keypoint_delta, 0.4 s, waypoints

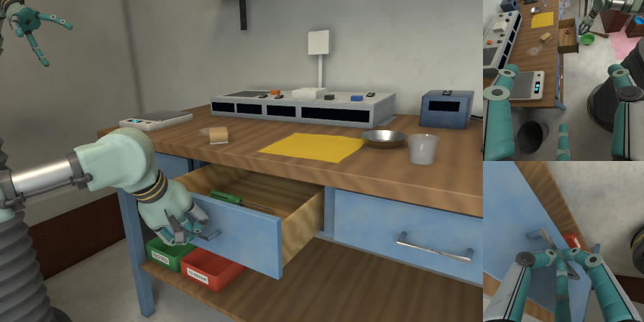R -124 339 588, 26 84 47, -97 21 16, 0, tips 0 -10 145, 5 1 145, -6 0 145. L -588 -61 1067, 66 65 -38, -29 -25 -92, 142, tips 0 82 147, 71 -41 147, -71 -41 147. Camera 380, -2 32 95, 100 6 0

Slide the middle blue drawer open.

R456498442503500500494502501t500510495i485493490m516494490 L500500500500499499500499499
